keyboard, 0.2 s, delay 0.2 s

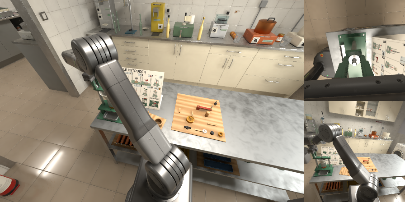R -364 508 647, 0 100 0, 22 0 98, 27. Base. Head 13 45. Camera 762, 0 71 71, 100 0 0

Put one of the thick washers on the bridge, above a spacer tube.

> z10
